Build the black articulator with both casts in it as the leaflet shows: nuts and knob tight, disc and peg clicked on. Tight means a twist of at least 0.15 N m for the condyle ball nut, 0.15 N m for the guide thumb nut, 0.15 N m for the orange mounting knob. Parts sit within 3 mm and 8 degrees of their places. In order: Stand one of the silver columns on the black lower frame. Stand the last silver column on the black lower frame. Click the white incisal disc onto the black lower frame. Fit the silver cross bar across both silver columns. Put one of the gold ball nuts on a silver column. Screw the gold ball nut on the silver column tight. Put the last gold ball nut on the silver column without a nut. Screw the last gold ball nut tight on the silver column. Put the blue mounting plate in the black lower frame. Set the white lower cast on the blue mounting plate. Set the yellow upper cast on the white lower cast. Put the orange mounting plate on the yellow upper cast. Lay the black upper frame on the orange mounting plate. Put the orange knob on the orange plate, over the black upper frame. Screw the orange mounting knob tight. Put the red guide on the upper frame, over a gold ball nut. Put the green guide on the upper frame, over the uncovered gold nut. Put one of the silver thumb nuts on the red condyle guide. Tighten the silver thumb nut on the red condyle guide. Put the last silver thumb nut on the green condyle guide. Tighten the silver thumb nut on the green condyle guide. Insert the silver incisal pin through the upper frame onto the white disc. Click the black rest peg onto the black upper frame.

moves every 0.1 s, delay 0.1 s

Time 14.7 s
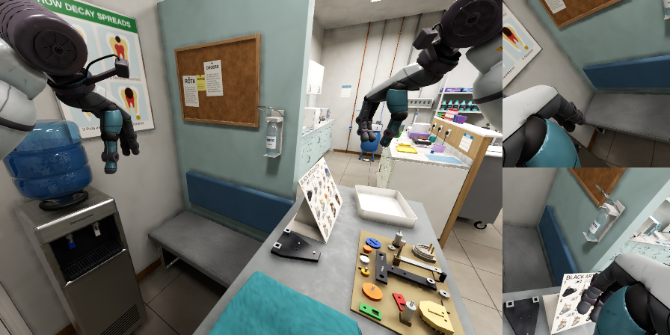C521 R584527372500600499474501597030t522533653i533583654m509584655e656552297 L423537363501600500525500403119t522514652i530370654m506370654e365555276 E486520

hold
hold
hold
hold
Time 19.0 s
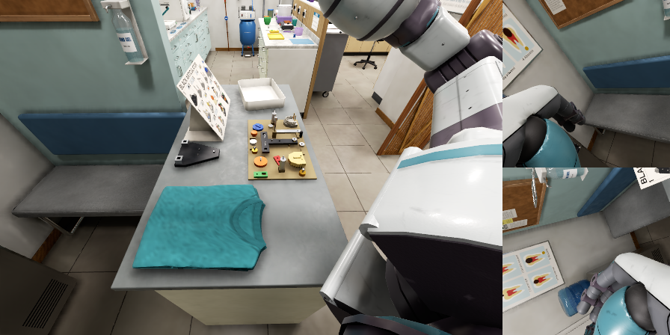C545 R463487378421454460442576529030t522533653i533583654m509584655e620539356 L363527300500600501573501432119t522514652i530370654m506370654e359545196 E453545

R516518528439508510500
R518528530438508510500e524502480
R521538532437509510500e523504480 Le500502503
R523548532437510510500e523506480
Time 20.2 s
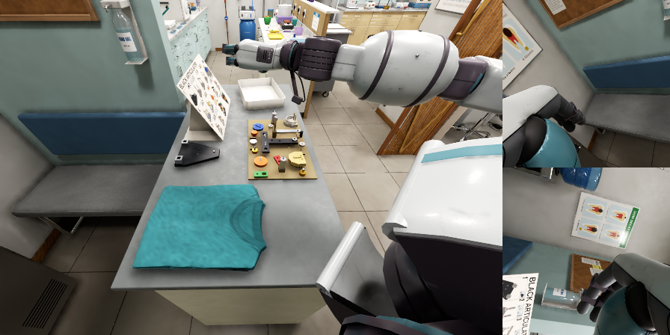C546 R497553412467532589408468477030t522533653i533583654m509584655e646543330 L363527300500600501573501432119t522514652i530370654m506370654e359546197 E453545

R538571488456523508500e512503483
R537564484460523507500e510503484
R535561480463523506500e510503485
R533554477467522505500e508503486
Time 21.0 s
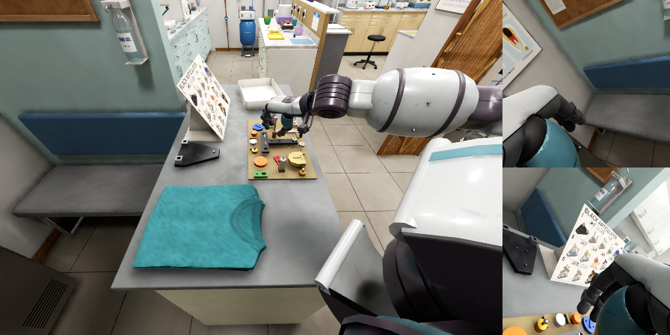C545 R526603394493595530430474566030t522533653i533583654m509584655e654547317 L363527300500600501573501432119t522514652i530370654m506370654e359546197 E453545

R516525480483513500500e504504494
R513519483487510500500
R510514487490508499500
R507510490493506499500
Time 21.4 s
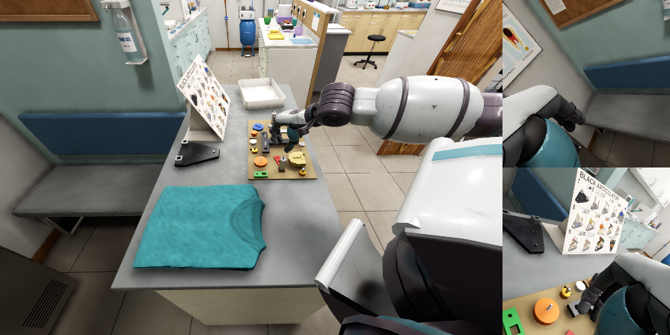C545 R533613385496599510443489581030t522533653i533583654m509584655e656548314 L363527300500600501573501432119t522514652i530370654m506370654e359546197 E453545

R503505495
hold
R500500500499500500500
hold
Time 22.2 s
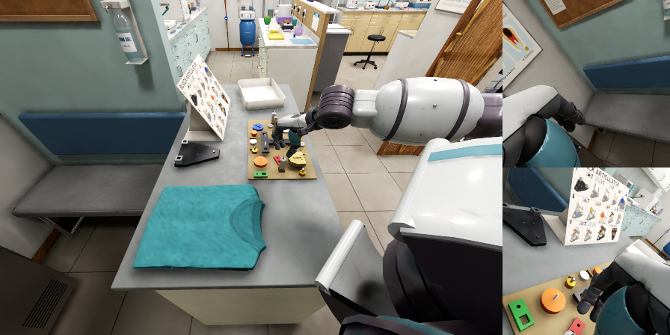C545 R534616383497600505446494584030t522533653i533583654m509584655e656547313 L363527300500600501573501432119t522514652i530370654m506370654e359546197 E453545

hold
hold
hold
R499508499e499505501
R499517497
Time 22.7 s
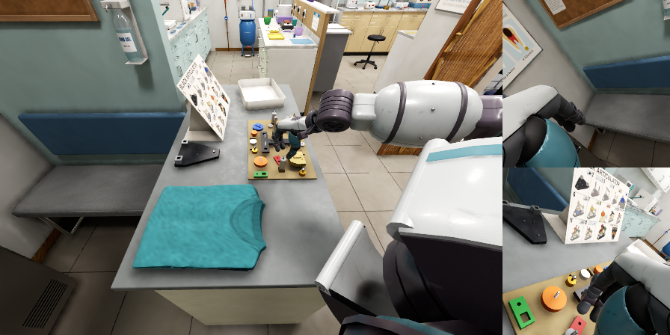C545 R534617383497600506446493584030t522533653i533583654m509584655e657547313 L363527300500600501573501432119t522514652i530370654m506370654e359546197 E453545

R499522497
R499521498
R499517499
R500512499
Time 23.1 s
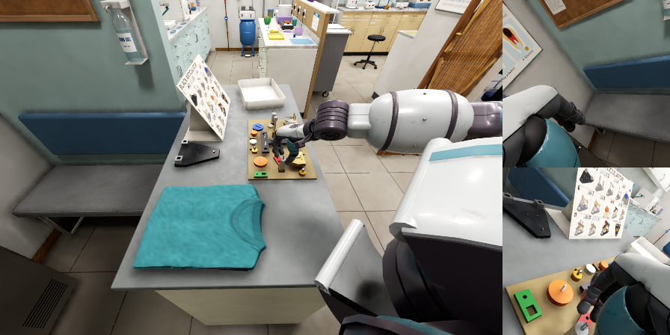C545 R534625382497600506446493584030t522533653i533583654m509584655e656548315 L363527300500600501573501432119t522514652i530370654m506370654e359546197 E453545

hold
R500502500
hold
hold
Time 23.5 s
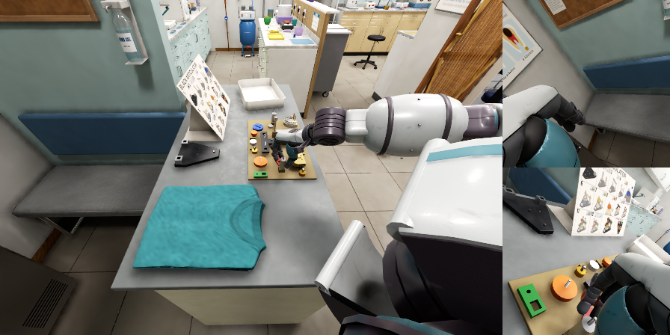C545 R534628382497600506446493584030t522533653i533583654m509584655e655548316 L363527300500600501573501432119t522514652i530370654m506370654e359546197 E453545

hold
Rt500504500i500497500m500496500
Rt500505500i500495500m500495500
Rt500505500m500495500
Rt500505500i500495500m500495500
Rt500505500i500495500m500495500
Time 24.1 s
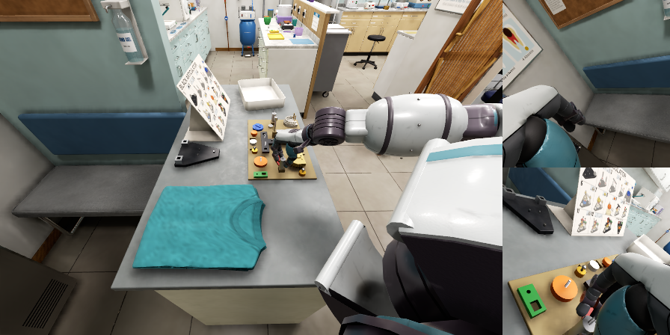C545 R534628382497600506446493584021t522537653i533579655m509579655e655548316 L363527300500600501573501432119t522514652i530370654m506370654e359546197 E453545

Rt500505500i500495500m500495500
Rt500499500i500498500m500495500
Rt500504498m500499499
R500500500t501511497i499496499m500497498
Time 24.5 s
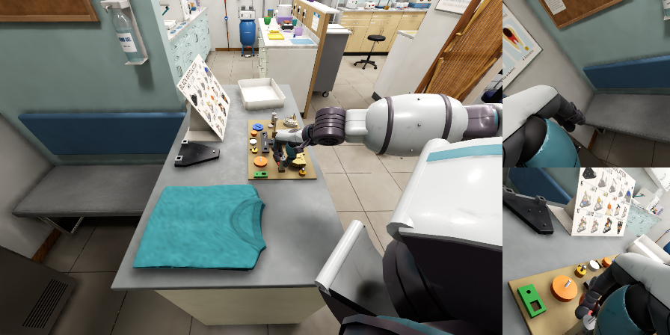C545 R534628382497600506446493584015t522539654i534575655m509574655e655548316 L363527300500600501573501432119t522514652i530370654m506370654e359546197 E453545

Rt501516495i499495498m500496497
Rt501514496m500494497
Ri499493497
hold
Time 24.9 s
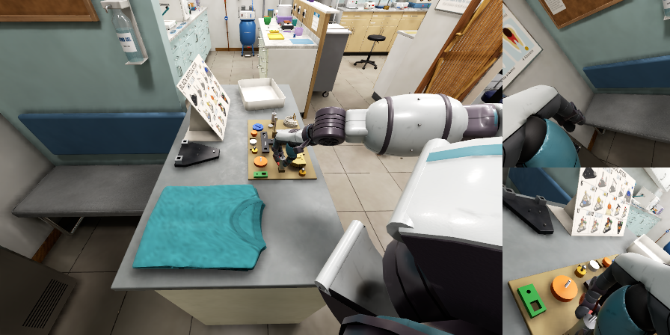C545 R534628382497600506446493584013t522542653i534575655m509574654e655548315 L363527300500600501573501432119t522514652i530370654m506370654e359546197 E453545

Rt501513496i499493498m499493497
Rt501514496
R500498500
R500490500i499493498
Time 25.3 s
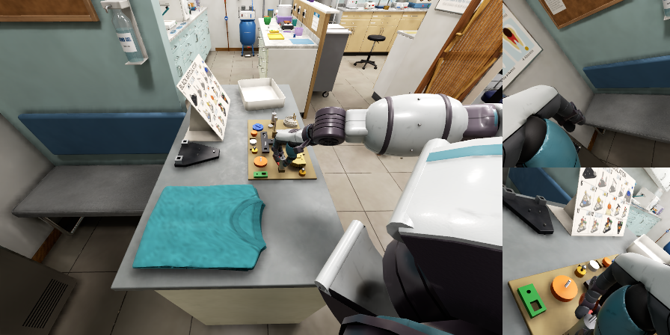C545 R534628382497600506446493584012t522542653i534575654m508574654e655548316 L363527300500600501573501432119t522514652i530370654m506370654e359546197 E453545

R498480500t501515496e501502497
R489471501e497502505
R478468502e491500517
R463474503e479499535
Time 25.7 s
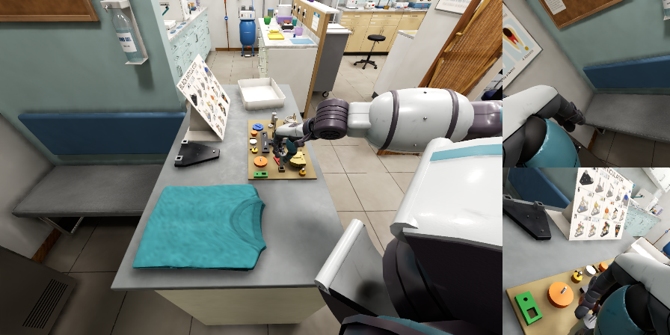C545 R532621382496600506446493584012t522542653i534574654m508574654e655548315 L363527300500600501573500432119t522514652i530370654m506370654e359546197 E453545

R451484505
R444493506501500500500
R443497506
R445500504501499500500
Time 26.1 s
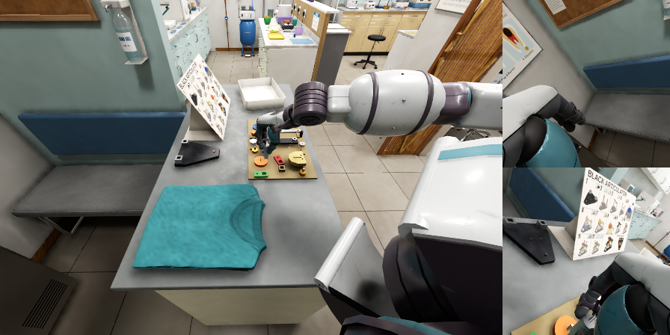C545 R515612383496600506446493584012t522542653i534574654m508574654e644546332 L363526300500600501573501432119t522514652i530370654m506370654e359545197 E453545

R445500503
R445500503501500501500
R444500504502500501500e447491541
R444501505e446491537
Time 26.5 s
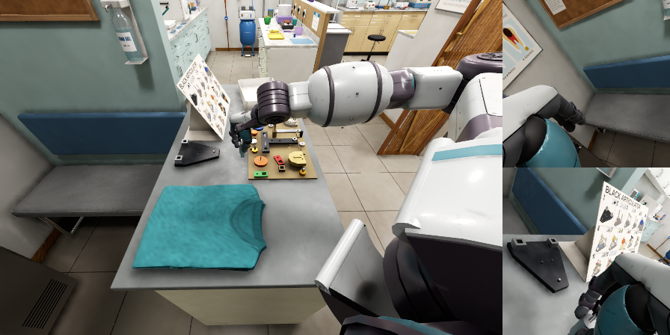C545 R492613385496600507446492584012t522542653i534574654m508574654e624544352 L363526300500600501573501432119t522514652i530370654m506370654e359545197 E453545

R444500505e443490534
R445502503
R444500504502500501500
R444499504
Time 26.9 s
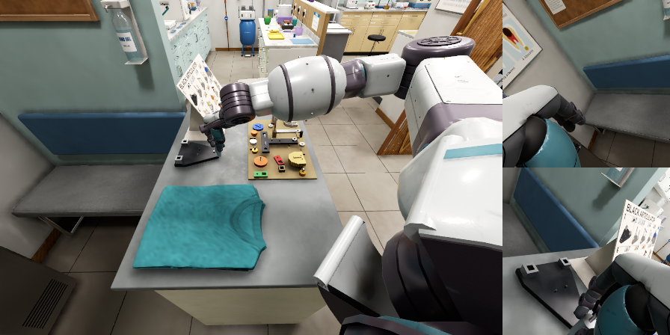C545 R470613387496600508446491583012t522542653i534574654m508574654e601540366 L363527300500600501573500432119t522514652i530370654m506370654e359546197 E453545

R445500504
R447500504501499501500i498492498e447495515
R450501504
R456500504
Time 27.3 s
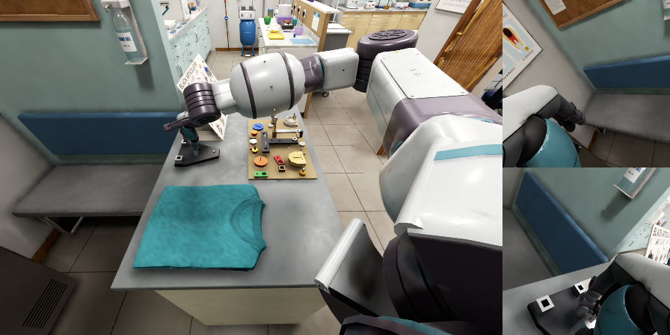C545 R447614389496599509445490583012t522542653i534574655m508574654e578539374 L363526300500600501573501432119t522514652i530370654m506370654e359545197 E453545

R464501502501500501500
R474502502
R484503501
R493502501
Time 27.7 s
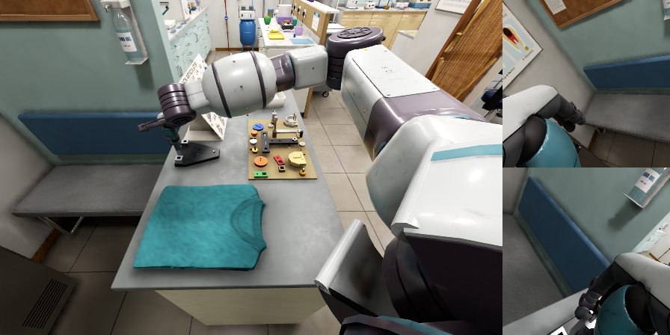C545 R432614390495599510445489583012t522542653i534574655m508574654e563539377 L363527300500600501573500432119t522514652i530370654m506370654e359545197 E453545

R498500500
hold
hold
hold
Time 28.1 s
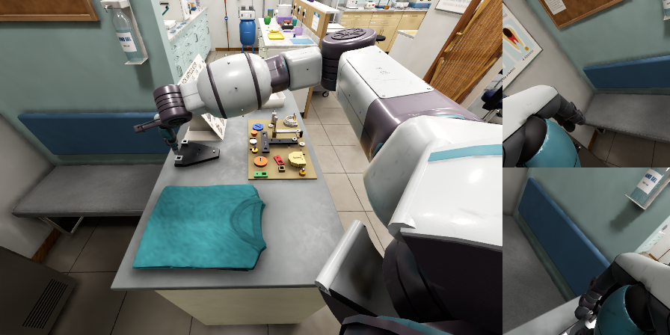C545 R430615390495599510445489583012t522542653i534574655m508574654e561539377 L363526300500600501573501432119t522514652i530370654m506370654e359545197 E453545

R500502501
R500504501500500501500
R501505501
R501505501499500501500
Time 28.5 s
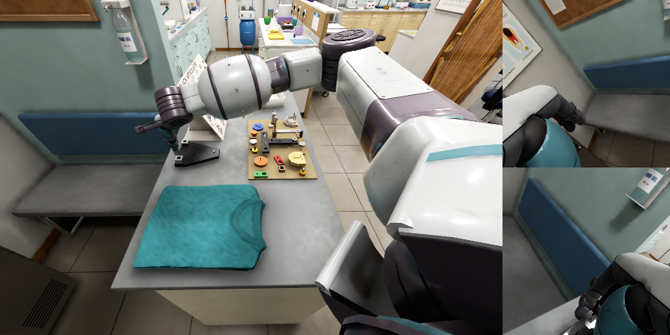C545 R430616390494599510445488583012t522542653i534574655m508574654e561540377 L363526300500600501573501432119t522514652i530370654m506370654e359545197 E453545

R501506501e501499500
R501507501499501501500
R501506501499501501500
R500505500
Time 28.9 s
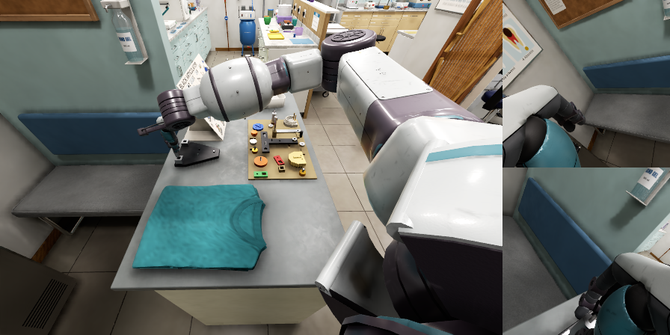C545 R430618390493599509446489583012t522542653i534574655m508574654e562540377 L363526300500600501573501432119t522514652i530370654m506370654e359545197 E453545

R500504500
R500503500
R500503500
R500503500
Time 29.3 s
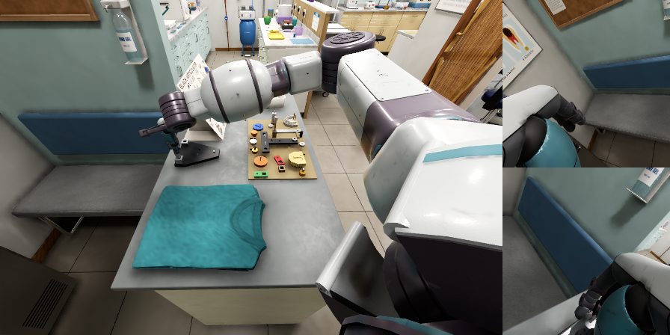C545 R430620391493599508446489584012t522542653i534574655m508574654e562541377 L363526300500600501573501432119t522514652i530370654m506370654e359545197 E453545

R500505500
R500506500
R500506499
R500505499
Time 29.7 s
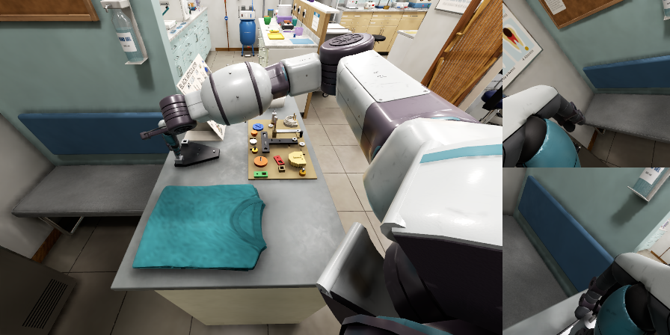C545 R430622391493599508446489584012t522542653i534574655m508574654e561542377 L363526300500600501573501432119t522514652i530370654m506370654e359545197 E453545

R500505500
R500506500
R500507500
R500505500
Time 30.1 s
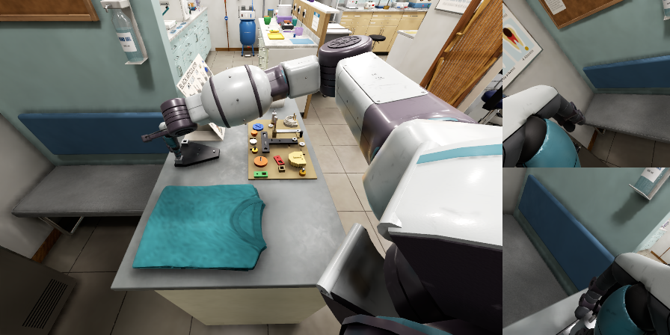C545 R430624391493599508446489584012t522542653i534574655m508574654e561543377 L363526300500600501573501432119t522514652i530370654m506370654e359545197 E453545

R501503500t501514496i498491497m501494498
hold
hold
hold
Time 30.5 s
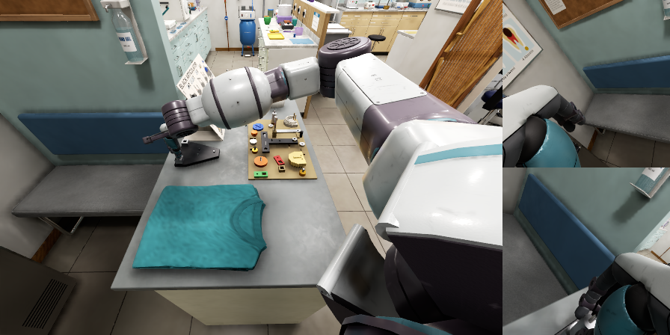C545 R430625391492599508446489584012t522542653i534574655m509574654e561544377 L363526300500600501573501432119t522514652i530370654m506370654e359545197 E453545

hold
Rt501511497i499494498m500495499
Rt500504499i500498499m500498499
Rt500499500i500501500m500501500
hold
Rt500499500i499501500m500501500
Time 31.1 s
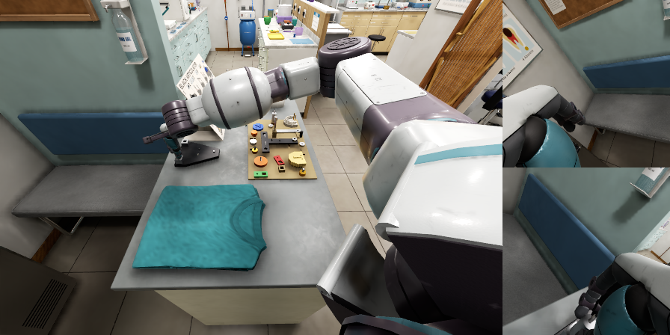C545 R430625391493599508446489584015t522540654i534575655m509575655e561544377 L363526300500600501573501432119t522514652i530370654m506370654e359545197 E453545

Rm500501500
Rt500497500i500503500m500503500
Rt500493500i500507500m500507500
Rt500493500i500508500m500508500
Ri500504500m500505500
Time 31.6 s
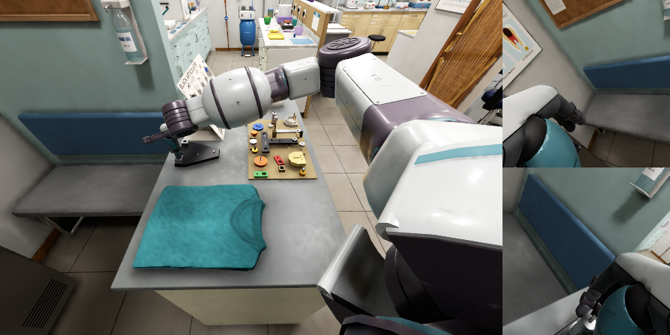C545 R430625391493599508446489584022t522537654i534579655m509579655e561544377 L363526300500600501573501432119t522514652i530370654m506370654e359545197 E453545

Rm500501500
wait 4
R500499500
hold
hold
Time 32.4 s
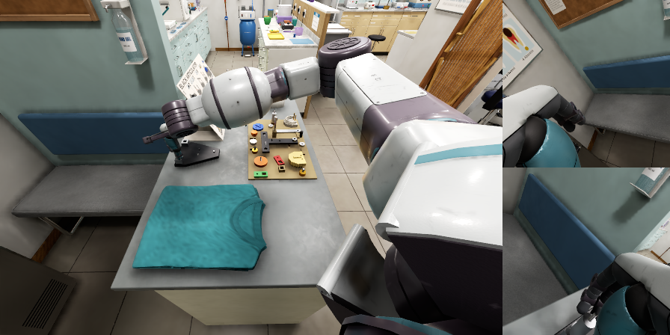C545 R430625391493599508446489584031t521532654i534583655m509583655e561544377 L363526300500600501573501432119t522514652i530370654m506370654e359545197 E453545

R500497500
R500484500e503491500
R502471501500499501500e507485499
R513470510500496500500
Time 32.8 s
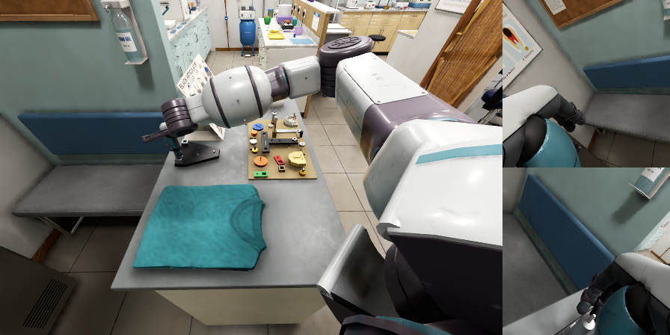C546 R430623390493599508446489584031t521532654i534583655m509583655e562543377 L363526300500600501573500432119t522514652i530370654m506370654e359545197 E453545

R528479520499493499500
R540490530499490499500
R546496535499488500500e555499488
R549500537500487500500e553499486
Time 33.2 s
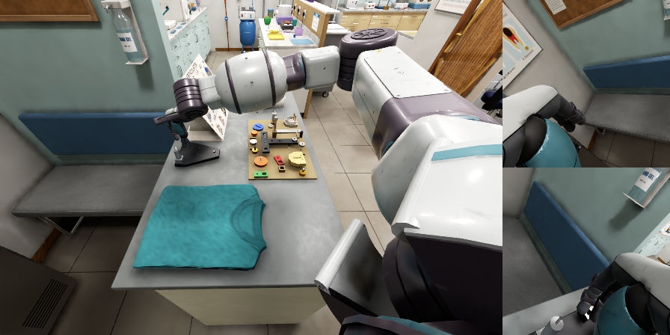C545 R439614397492599507439490579031t522532654i534583655m509583655e575539375 L363527300500600501573501432119t522514652i530370654m506370654e359546197 E453545

R549500537500487500500e550499484 Le500498498
R549501536499487499500
R548499537499487499500
R549502536499487499500
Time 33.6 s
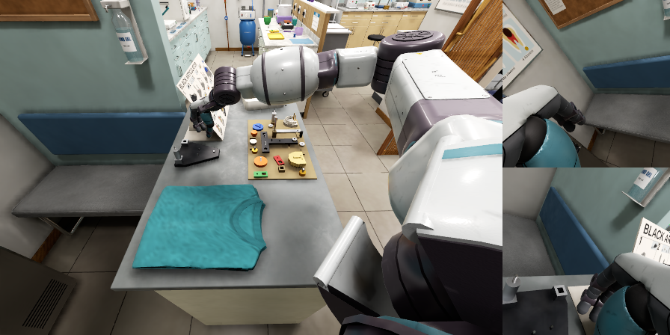C546 R459614412492599506426490566031t522532654i534583655m509583655e594539369 L363526300500600501573501432119t522514652i530370654m506370654e359545196 E453545

R549500536500487500500
R549500536500487500500
R548500536500487499500
R548500536499487499500
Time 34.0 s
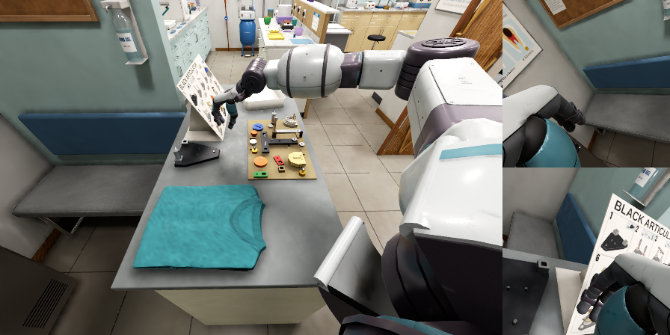C546 R478614427492600504415491552031t522532654i534583655m509583655e607541363 L363527300500600501573501432119t522514652i530370654m506370654e359545196 E453545

R548500536499487499500e508500496
R548501536500487499500
R548500536500487499500
R549501536500487498500
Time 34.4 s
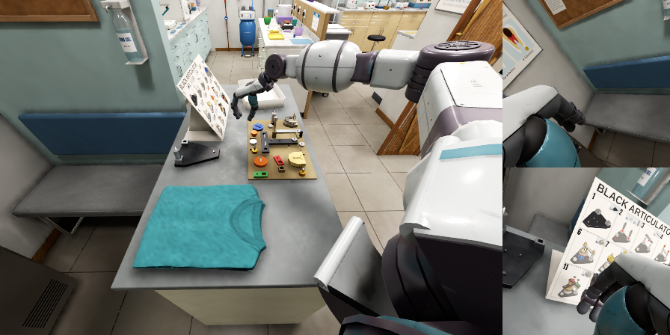C545 R498614441492600502407492535031t522532654i534583655m509583655e612542361 L363527300500600501573501432119t522514652i530370654m506370654e359545196 E453545

R548500536500487498500
R547502535500487498500
R545503534500487499500e480500511
R540506531500489499500
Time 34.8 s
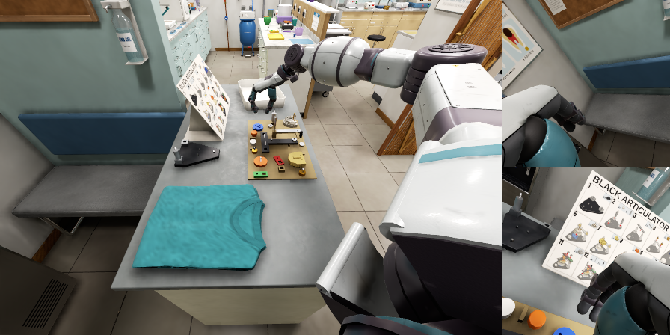C545 R517614456493600501402493518031t522532654i534583655m509583655e609543362 L363527300500600501573501432119t522514652i530370654m506370654e359545196 E453545

R533508526500491498500
R522514517500494498500
R512516509
R505512504
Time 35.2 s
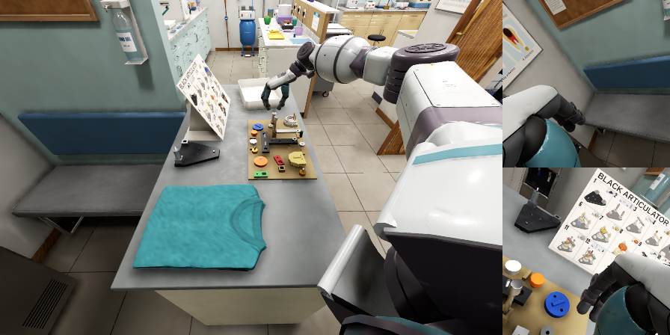C546 R531617466493600500400493505031t522532654i534583655m509583655e600545367 L363526300500600501573501432119t522514652i530370654m506370654e359545196 E453545

hold
hold
hold
hold
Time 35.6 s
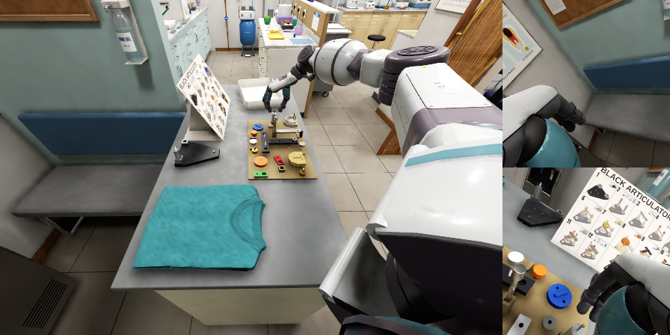C545 R533620467494600500400494504031t522532654i534583655m509583655e599546367 L363526300500600501573501432119t522514652i530370654m506370654e359545196 E453545

R500510499
R499519499
R499521499
R499515500
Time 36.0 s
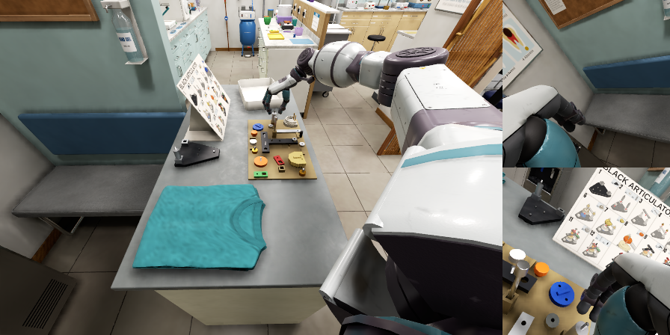C545 R532623467494600500400494504031t522532654i534583655m509583655e598547368 L363526300500600501573501432119t522514652i530370654m506370654e359545196 E453545

R500508499
hold
hold
hold
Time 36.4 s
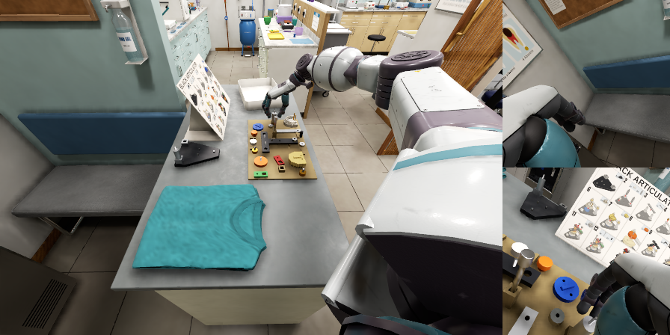C546 R532627467494600500400494504031t522532654i534583655m509583655e598548368 L363526300500600501573501432119t522514652i530370654m506370654e359545196 E453545

hold
R500501501t500505500i500496500m500496500
Rt500506500i500494500m500495500
R500500500t500506500i500494500m500495500
Rt500505500i500494500m500495500
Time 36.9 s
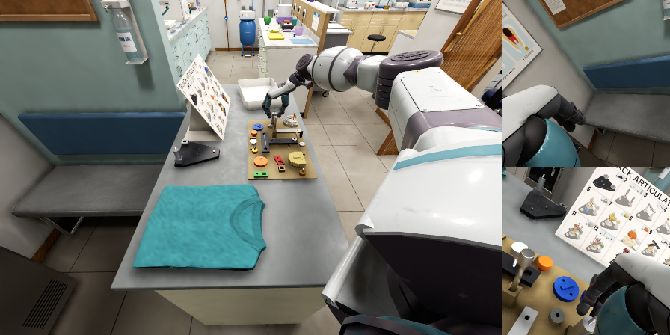C545 R532628467494600500400494504024t522536654i534580655m509580655e597548368 L363526300500600501573501432119t522514652i530370654m506370654e359545196 E453545

Rt500505500i500494500m500495500
Rt500505500i500494500m500494500
Rt500503499i500498499m500498499
Rt501509497i499496498m499497498
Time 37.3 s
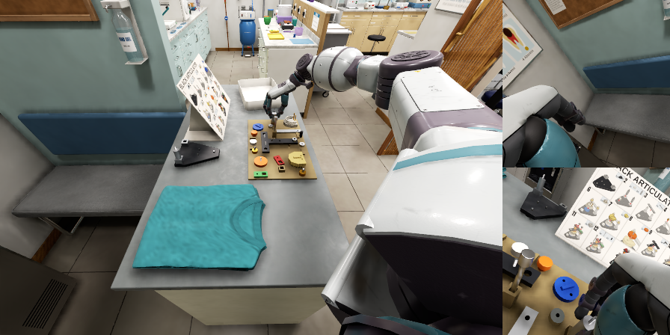C545 R532627467494600500400494504015t522539654i534574655m509575655e597548368 L363526300500600501573501432119t522514652i530370654m506370654e359545196 E453545

Rt501515495i499494498m499495497
Rt501516495i499493498m499493497
Rt501516495i499492497
Ri498492497m500492497
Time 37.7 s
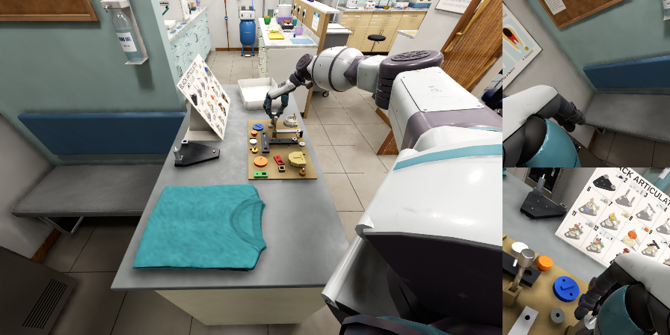C545 R532628467494600500400494504012t522542653i534573655m509575654e597548368 L363526300500600501573501432119t522514652i530370654m506370654e359545196 E453545

hold
Ri498493498
hold
R500498500
